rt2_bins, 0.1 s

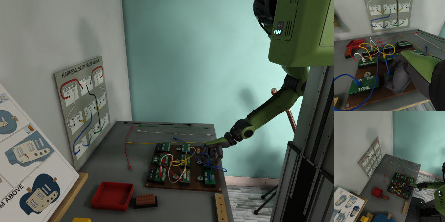R 250 -184 838, 39 47 -79, 78 -63 0, 0, tips 17 35 106, 19 55 108, 6 45 63, -10 44 56. Base. Camera 490 572 1412, -8 -92 -38, -100 9 -2

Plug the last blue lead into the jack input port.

0 128 128 127 128 128 128 255 128 128 128 128 128 128 128 128 128 128 128 128 128 128 128
